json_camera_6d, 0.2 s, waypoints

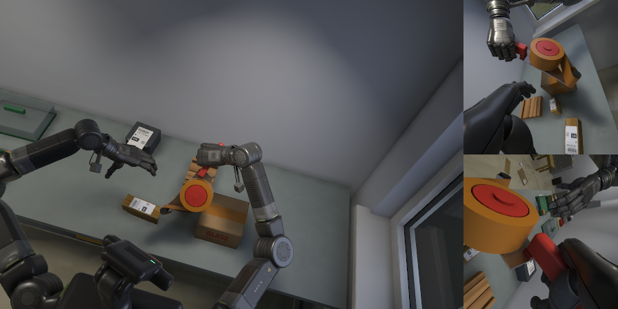R -92 23 1324, -19 5 98, -98 -3 -19, 0, tips 7 15 123, 14 29 75, 4 31 75, -9 27 72, -19 28 70. L -331 69 1248, -13 62 77, -97 6 -22, 96, tips 15 27 115, 21 -121 115, 4 -121 116, -13 -121 112, -28 -117 93. Base. Camera 1387, 16 -61 -77
{"right": {"position": [-0.092, 0.023, 1.324], "rotation": [-0.018, 0.998, -0.058, -0.981, -0.028, -0.189], "gripper": 0.000, "thumb": [0.007, 0.015, 0.123], "index": [0.014, 0.029, 0.075], "middle": [0.004, 0.031, 0.075], "ring": [-0.009, 0.027, 0.072], "little": [-0.019, 0.028, 0.070]}, "left": {"position": [-0.331, 0.069, 1.248], "rotation": [0.185, 0.783, -0.594, -0.974, 0.065, -0.217], "gripper": 0.096, "thumb": [0.015, 0.027, 0.115], "index": [0.021, -0.121, 0.115], "middle": [0.004, -0.121, 0.116], "ring": [-0.013, -0.121, 0.112], "little": [-0.028, -0.117, 0.093]}, "base": [0.000, 0.000, 0.000]}

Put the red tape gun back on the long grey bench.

{"right": {"position": [-0.130, 0.063, 1.341], "rotation": [-0.004, 0.938, -0.347, -0.963, -0.096, -0.250], "gripper": 0.000, "thumb": [0.005, 0.018, 0.123], "index": [0.012, 0.028, 0.067], "middle": [0.005, 0.031, 0.074], "ring": [-0.010, 0.027, 0.067], "little": [-0.017, 0.028, 0.068]}, "left": {"position": [-0.279, 0.093, 1.218], "rotation": [-0.088, 0.761, -0.642, -0.989, -0.141, -0.031], "gripper": 0.096, "thumb": [0.015, 0.027, 0.114], "index": [0.021, -0.121, 0.115], "middle": [0.004, -0.121, 0.116], "ring": [-0.013, -0.121, 0.112], "little": [-0.028, -0.118, 0.092]}, "base": [0.000, 0.000, 0.000]}
